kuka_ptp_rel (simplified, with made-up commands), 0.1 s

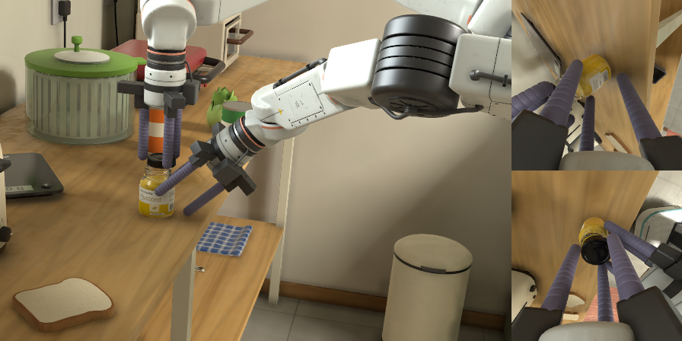R joints 117 47 49 84 85 86 -129, 674 -354 107, 0 0 -100, -75 -66 0, 49. L joints 95 -21 62 66 41 58 -20, 649 -343 44, 64 -29 -71, -64 29 -71, 61. Torso joints 780. Camera 808 1031 573, -20 -92 -33, -98 18 8

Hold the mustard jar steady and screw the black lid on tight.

R: GRIP(46.3)
L: GRIP(56.9)
